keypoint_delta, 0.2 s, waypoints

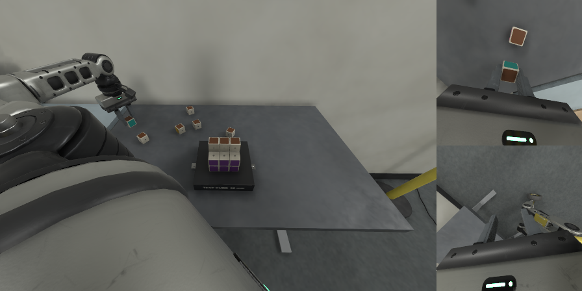R 441 236 -103, 0 100 0, -43 0 -90, 51. L -367 367 485, 0 100 0, -59 0 -81, 30. Base. Head 46 47. Camera 1247, 0 73 68, 100 0 0

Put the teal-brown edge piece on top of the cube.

R500500500 L537462487514501503486501496 B500500500
